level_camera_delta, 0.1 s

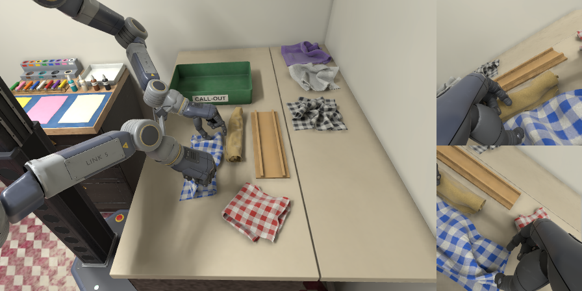R -91 574 473, -8 99 15, 100 7 7, 24, tips 15 19 124, 15 74 125, 6 43 75, -10 40 66, -21 39 60. L -47 605 675, 37 92 -16, -93 37 -1, 24, tips 15 -19 124, 15 -74 126, 7 -43 74, -10 -40 66, -22 -39 59. Base. Camera 641, -5 70 72, 100 7 0

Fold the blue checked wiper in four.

R503502501500499500501t500500500i500500500m500501500r500500500l500500500 L499505500500500500499t500500500m500500500r500500500l500500500 B500500500
